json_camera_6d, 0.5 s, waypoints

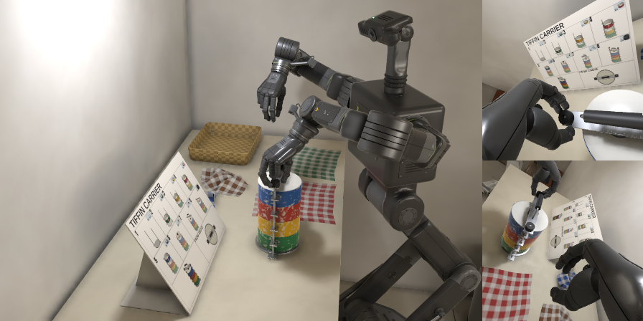R 109 -148 1700, 0 90 43, -52 37 -77, 30, tips 15 24 124, 24 70 126, 7 70 126, -10 40 66, -22 39 60. L 98 55 1450, 0 90 44, 94 -16 31, 29, tips 15 -25 124, 23 -69 125, 6 -69 125, -10 -40 66, -21 -39 60. Base. Camera 954, 0 -90 -44
{"right": {"position": [0.109, -0.148, 1.700], "rotation": [0.852, 0.227, -0.472, -0.524, 0.370, -0.767], "gripper": 0.030, "thumb": [0.015, 0.024, 0.124], "index": [0.024, 0.070, 0.126], "middle": [0.007, 0.070, 0.126], "ring": [-0.010, 0.040, 0.066], "little": [-0.022, 0.039, 0.060]}, "left": {"position": [0.098, 0.055, 1.450], "rotation": [-0.347, -0.413, 0.842, 0.938, -0.156, 0.311], "gripper": 0.029, "thumb": [0.015, -0.025, 0.124], "index": [0.023, -0.069, 0.125], "middle": [0.006, -0.069, 0.125], "ring": [-0.010, -0.040, 0.066], "little": [-0.021, -0.039, 0.060]}, "base": [0.000, 0.000, 0.000]}

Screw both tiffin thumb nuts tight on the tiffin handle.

{"right": {"position": [0.109, -0.148, 1.700], "rotation": [0.852, 0.227, -0.472, -0.524, 0.370, -0.767], "gripper": 0.030, "thumb": [0.015, 0.025, 0.124], "index": [0.024, 0.070, 0.126], "middle": [0.007, 0.070, 0.126], "ring": [-0.010, 0.040, 0.066], "little": [-0.021, 0.039, 0.060]}, "left": {"position": [0.097, 0.054, 1.451], "rotation": [-0.680, -0.323, 0.659, 0.733, -0.301, 0.610], "gripper": 0.029, "thumb": [0.015, -0.025, 0.124], "index": [0.023, -0.069, 0.125], "middle": [0.006, -0.069, 0.125], "ring": [-0.010, -0.040, 0.065], "little": [-0.021, -0.039, 0.060]}, "base": [0.000, 0.000, 0.000]}
